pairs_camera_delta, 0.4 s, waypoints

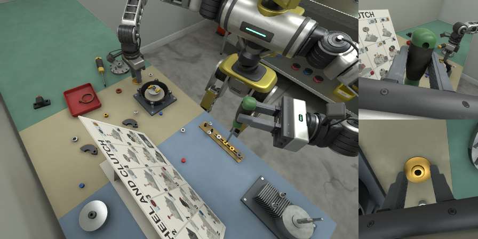R -199 -195 806, -5 55 83, -65 -65 39, 36. L 150 -18 397, -94 -27 19, 33 -78 54, 31. Base. Camera 594, 5 -55 -83

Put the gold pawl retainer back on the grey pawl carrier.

R: position x=+0 y=+4 z=+6 rotation rx=-0.1 ry=+0.0 rz=+0.0 | L: position x=+0 y=+0 z=+0 grip=-31 | base forward=+0 left=+0 turn_left=+0.0
